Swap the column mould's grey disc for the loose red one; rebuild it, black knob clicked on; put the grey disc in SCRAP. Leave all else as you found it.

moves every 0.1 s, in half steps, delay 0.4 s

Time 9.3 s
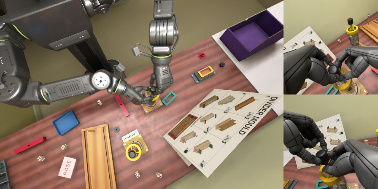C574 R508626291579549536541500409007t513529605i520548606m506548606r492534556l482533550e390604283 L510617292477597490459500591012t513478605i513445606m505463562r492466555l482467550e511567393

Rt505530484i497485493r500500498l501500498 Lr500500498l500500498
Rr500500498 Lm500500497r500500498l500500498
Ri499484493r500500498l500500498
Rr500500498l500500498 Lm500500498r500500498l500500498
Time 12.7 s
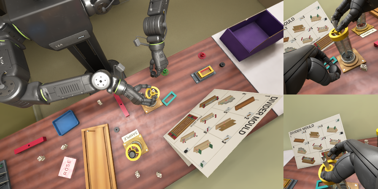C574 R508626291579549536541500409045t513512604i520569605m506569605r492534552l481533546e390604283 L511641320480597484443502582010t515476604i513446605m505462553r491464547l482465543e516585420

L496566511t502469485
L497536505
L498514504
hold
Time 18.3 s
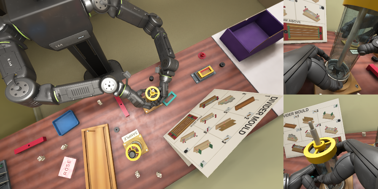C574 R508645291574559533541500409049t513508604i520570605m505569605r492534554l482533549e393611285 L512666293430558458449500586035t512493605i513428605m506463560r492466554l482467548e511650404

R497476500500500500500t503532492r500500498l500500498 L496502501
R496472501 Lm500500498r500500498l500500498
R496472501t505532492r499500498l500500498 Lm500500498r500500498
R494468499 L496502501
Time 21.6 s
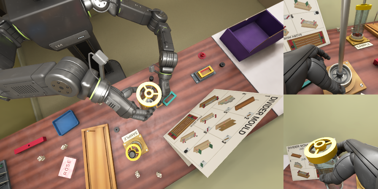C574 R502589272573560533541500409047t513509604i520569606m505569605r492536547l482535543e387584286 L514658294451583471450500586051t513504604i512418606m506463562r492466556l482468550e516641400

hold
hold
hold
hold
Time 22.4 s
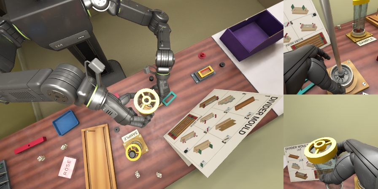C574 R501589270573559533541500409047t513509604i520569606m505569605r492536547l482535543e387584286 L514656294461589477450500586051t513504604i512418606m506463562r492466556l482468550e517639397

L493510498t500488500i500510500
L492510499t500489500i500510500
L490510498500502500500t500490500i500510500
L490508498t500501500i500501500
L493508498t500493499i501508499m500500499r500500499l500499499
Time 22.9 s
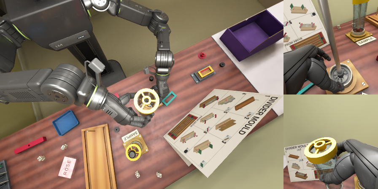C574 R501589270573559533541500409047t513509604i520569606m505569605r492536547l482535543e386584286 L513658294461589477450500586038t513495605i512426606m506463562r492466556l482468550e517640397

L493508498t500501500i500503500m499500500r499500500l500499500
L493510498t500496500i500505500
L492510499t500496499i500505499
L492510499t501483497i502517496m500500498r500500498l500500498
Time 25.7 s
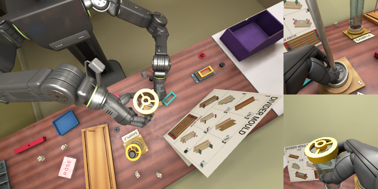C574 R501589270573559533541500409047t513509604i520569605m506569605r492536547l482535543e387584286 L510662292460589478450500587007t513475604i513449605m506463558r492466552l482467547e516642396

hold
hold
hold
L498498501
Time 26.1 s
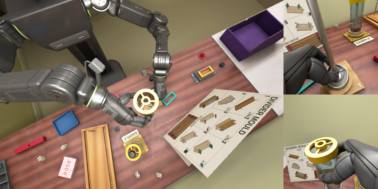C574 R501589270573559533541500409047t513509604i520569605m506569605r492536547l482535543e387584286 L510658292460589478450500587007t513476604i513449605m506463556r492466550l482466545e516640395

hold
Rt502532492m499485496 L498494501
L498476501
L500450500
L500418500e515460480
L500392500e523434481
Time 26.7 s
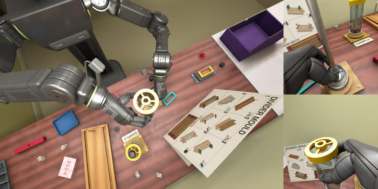C574 R501589270573559533541500409047t513509604i520569605m506569605r492536547l482535543e387584286 L510657292460589478450500587007t513476604i513449605m506463556r492466550l482466545e517640395

L498374501e527410483
L498364501t500495499i501506499e523406478
L500360503t500493498i501507498r500499499e518404478
L494360502500502500500t500492498i501508498m500500499l500500499e511408473
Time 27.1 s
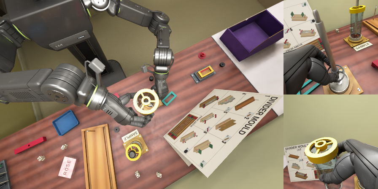C574 R501589270573559533541500409047t513509604i519569605m505569605r492536547l482535543e386584286 L511645292461589478450500587007t513476604i513449605m506463556r492466550l482466545e519634393

L479368499t501495499i501504499e507408474
Re506504501 L456382497500504500500e501414473
L420416493500506500500m500500501l501500500e497424474
Rt501531492i499484497 L389452490500508500500t500494499i500506498e494432477
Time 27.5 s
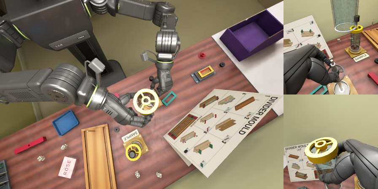C574 R501589270573559533541500409047t513509604i519569605m505569605r492536547l482535543e386584286 L511625292461589478450500587007t513476604i513449605m506463556r492465550l482466545e522622390

L368488487498510501500t500493498i501507498m500499500e492444478
L363510488498510501500t500492498i501508497m500499499r500500499l500500499e490456472
L363526488498508501500t501490497i502509497m500499498l500499499e490476462
L363536488500508500500t501489497i501510496r500499498e488488450
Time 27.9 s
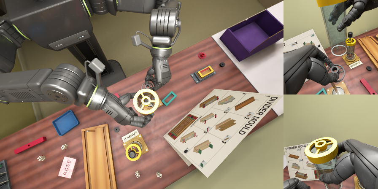C574 R501589270573559533541500409047t513509604i519569605m505569605r492536547l482535543e386584286 L502607291460589479453499588007t513476604i513449605m506463555r492465549l482466544e522607386

L366544485500508500500i501511497l500499499
L368548484500508500500t501489497m500500499
Rt504532493i499484498 L370554483498508501500
L372558483498508501500
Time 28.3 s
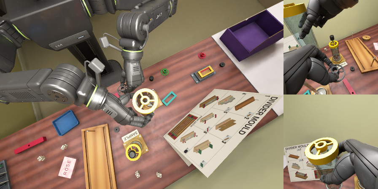C574 R501589270573559533541500409047t511509604i520569605m505569605r492536547l482535543e387585286 L477610289459589481457500591006t513475604i513450605m506462554r492465548l482465544e520598380

L375562481498508501500
L379564478500508500500e456520412
L380566474500508500500t501490498i501509497e446518409
L381566471t501489497i502510496
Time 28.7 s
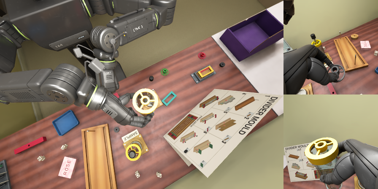C574 R501589270573559533541500409047t511509604i520569605m505569605r492536547l482535543e387585286 L457618286458589483461500592006t513475604i513450605m506462553r492464547l482465543e518598370

L381568466498506501500i502511496
L385568460498508501500
L388568455498508501500
L391568449498508501500e413536426
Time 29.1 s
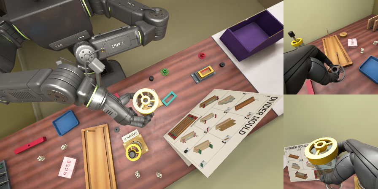C574 R501589270573559533541500409047t512509604i520569605m505569605r492536547l482535543e387585286 L437629282458589485465500594006t513475604i513450605m506462553r492464547l482465543e510601355

L395566444498508501500
Rt505532492 L401562439497506500500
L417550444497506500500
L439538454
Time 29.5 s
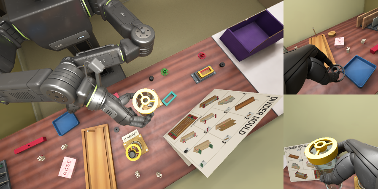C574 R501589270573559533541500409047t512509604i520569605m505569605r492536547l482535543e387585286 L414643274456589487470499595006t513475604i513450605m506462553r492464547l482465543e494609337

L466522471
hold
L497502497500500500500t501490497i501509497
Lt501494498i500505498
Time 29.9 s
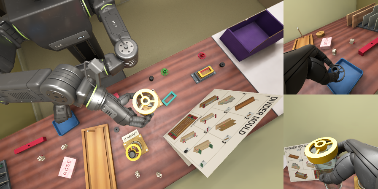C574 R501589269573559533541500409047t513509604i520569605m505569605r492536547l482535543e387585286 L399652264456589488474500597006t513475604i513450605m506462553r492464547l482465543e479614328

Lt501495499i500504499m500500501r500500501l500501501
Li501504499m500501502r500501502
Lt501495499l500501502
Li501506498m500501502
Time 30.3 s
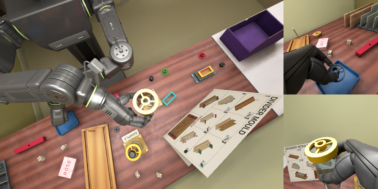C574 R501589270573559533541500409047t514509604i520569605m505569605r492536547l482535543e387585286 L397654262456589488474500597006t513475604i513450605m506462553r492464547l482465543e477615327

L503498503
Rt502532493
hold
hold
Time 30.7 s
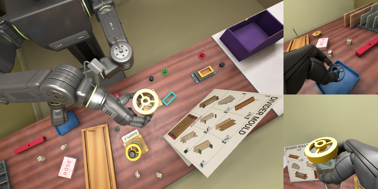C574 R501589270573559533541500409047t514509604i520569605m505569605r492536547l482535543e387585286 L397654262456589488474500597006t513475604i513449605m506463555r492465549l482466545e477615327

hold
L503520500499500498500e501506502
L506542501e503516503
L506564501
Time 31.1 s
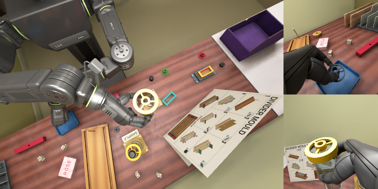C574 R501589270573559533541500409047t513509605i520569605m505569605r492536547l482535543e387585286 L398653262456589488474500597006t513475604i513449605m506463556r492465549l482466545e477615327

L504572502499500498500
L503564503
L500548503
L500528503
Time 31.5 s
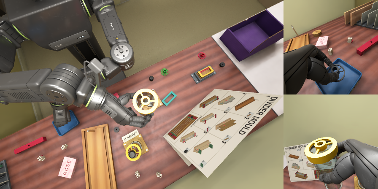C574 R501589270573559533541500409047t513509605i520569605m505569605r492536547l482535543e387585286 L399659262456589488474500597006t513475604i513449605m506463556r492465549l482466545e478618328

hold
hold
hold
hold
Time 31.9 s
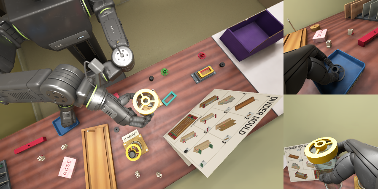C574 R501589270573559533541500409047t513509605i520569605m505569605r492536547l482535543e387585286 L399668262457589488474501597006t513475604i513449605m506463556r492465549l482466545e477623328

Lt500498499i500502499
Lt499500500i500500501
Lt500501500i500499500
Lt500502500i500499500
Rt501532492 Lt500502500i500498499
Lt500503500i500497500
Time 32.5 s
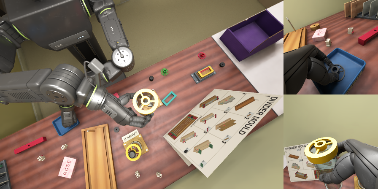C574 R501589270573559533541500409047t513509605i520569605m505569605r492536547l482535543e387585286 L399669262457589488474501597007t513476604i513449605m506463556r492465549l482466545e477624329

Lt500507500i500491500m500500502r500500502l500500501
Lt500505500m500499503r500502503
Lm499500505r500502503l500500501
Lm499500505r500502503l501502503
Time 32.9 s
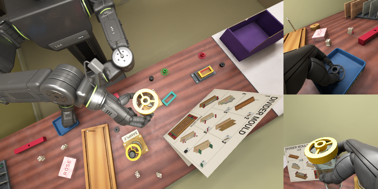C574 R501589270573559533541500409047t512509604i520569605m505569605r492536547l482535543e387585286 L399669262457589488474501597011t513478604i513446605m506463556r492465549l482466545e477624329

Lr500500502
Rt504531492 Lr500500502
L498486501l500500502
L500464503r500500501
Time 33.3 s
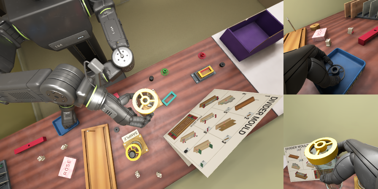C574 R501589270573559533541500409047t511509604i520569605m505569605r492536547l482535543e387585286 L399669262457589488474501597019t513483604i513439605m505463560r492467552l482466546e477624329

L513446510500498500500e517466502
L540438524500494500500r500499501e544464516
L570442541500488500500e567466531
L594450555500486500500e586474548
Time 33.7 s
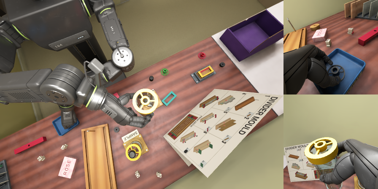C574 R501589270573559533541500409047t512509604i520569605m505569605r492536547l482535543e387585286 L399668262457589488474501597020t513483604i513438605m505463562r492467554l482468549e477624329

L606458563500484500500e594472560
L611462566500482500500
L614466567502482499500
L614470567502482499500
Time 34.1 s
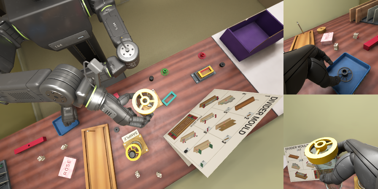C574 R501589269573559533541500409047t512509604i520569605m505569605r492536547l482535543e387584286 L409657267457589485469501595020t513483604i513438605m505463562r492466555l482467550e487617333

L616476565502482499500e583482595
L617482567502482499500e577484603
Rt504532493 L619486566503482500500e570484611
L619488566501482502500
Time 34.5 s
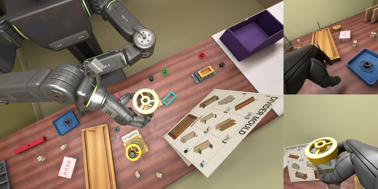C574 R501589270573559533541500409047t512509604i520569605m505569605r492536547l482535543e387584286 L429651278459589480459501591020t513483604i513438605m505463562r492466555l482467550e503613346

L619490566500482500500
L619494566502482499500
L617498567502482499500
L619502566502482499500e525490635
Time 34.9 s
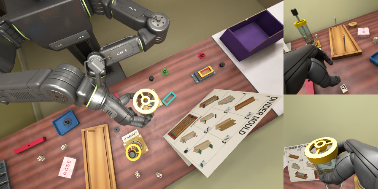C574 R501589270573559533541500409047t513509604i520569605m505569605r492536547l482535543e387585286 L449649289461589476450501586020t513483604i513438605m505463562r492466555l482467550e516611364

Re501496502 L619504566500482500500
L617504564500482500500
L616504565502482499500
L616508565502484499500
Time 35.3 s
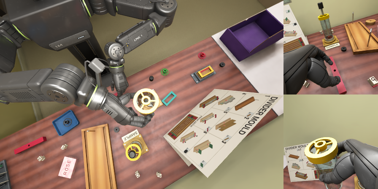C574 R501589270573559533541500409047t513509605i520569605m505569605r492536547l482535543e387585286 L468648298463589473442501581020t513483604i513438605m505463562r492466555l482467550e522611381

L616508565502484499500
L616510565500482500500
L614512567500482500500
L614514567500482500500
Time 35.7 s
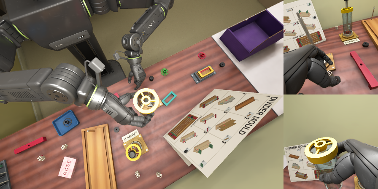C574 R501589270573559533541500409047t513509605i520569605m505569605r492536547l482535543e386584286 L491649310467589469433501574020t513483604i513438605m505463562r492466555l482467550e522609410

L614514567502482499500
L613514568502482499500
L613514568502482499500
L613514568500482500500
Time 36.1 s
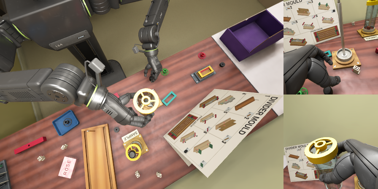C574 R501589270573559533541500409047t513509605i520569605m505569605r492536547l482535543e386584286 L512652321470589466425500567020t513483604i513438605m505463562r492466555l482467550e517609428

L611514569500482500500e481500536
L611514572499482498500e483504527
L611516572500482497500
L611516572500482497500
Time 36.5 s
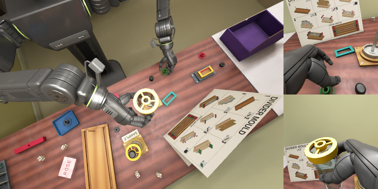C574 R501589270573559533541500409047t513509605i520569605m505569605r492536547l482535543e386584286 L529654331473589464420500560020t513483604i513438605m505463562r492466555l482467550e513608435

L609514573502482499500
L609512576502482499500
L607510577500482500500
L606510579500482500500
